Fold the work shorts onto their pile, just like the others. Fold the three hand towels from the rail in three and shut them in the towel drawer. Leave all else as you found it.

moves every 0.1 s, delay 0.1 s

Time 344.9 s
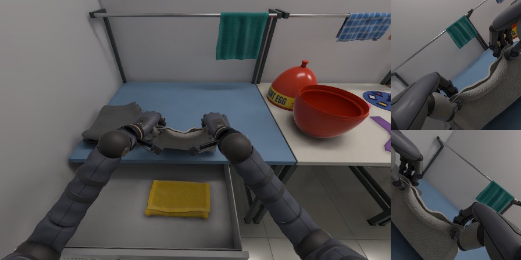C542 R511606361488585551480447583002t517544621i521562625m504561625r487555621l473556609e574624275 L469606362516585550474553419003t517458621i520439625m504441625r487446621l472444610e409621268 E500542

R493506474 L493506475499500501500
R494511477498500499500 L494511477
R494513480 L495514480498500501500
R495514483498500500500 L495514483
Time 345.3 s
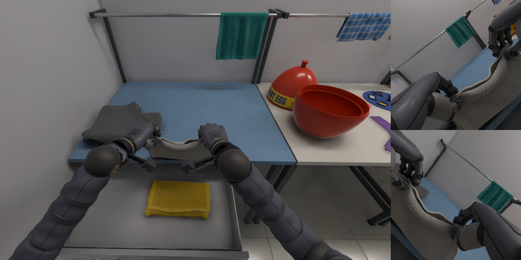C542 R508609349488586550480449583002t517544621i521562625m504561625r487555621l473556609e574627270 L466609351516585549474552419003t517458621i520439625m504441625r487446621l472444610e404622258 E500542

R496512486m500490496 L495512486t503475487
R497510489 L497510489499501500500
R497507493499499499500 L499507493
R499503498i499479492 L499503497499500500500m500510496
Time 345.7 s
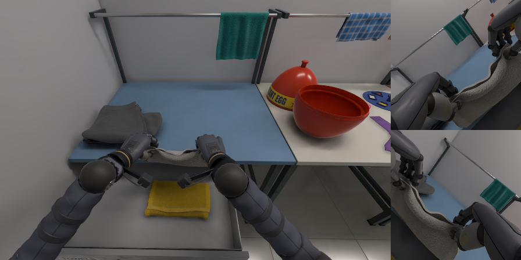C542 R506614343488587549480450584002t517544621i521562625m504560625r487555621l473556609e574630264 L464614344516586548473550418003t517458622i520439625m504441625r487446621l472444610e401623250 E500542

hold
hold
Rr500499500 Lt503474487
hold
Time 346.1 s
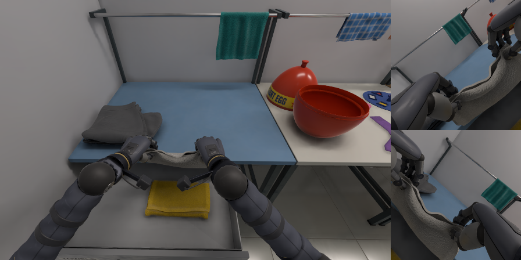C542 R506615342489587548479451584002t517544622i522562626m504560625r487555621l473556609e574630263 L464615343516587547473550417003t517458622i520439625m504441625r487446621l472444610e401623249 E500542

Lr500501500
Li500521492l500501500
hold
Lm501511496
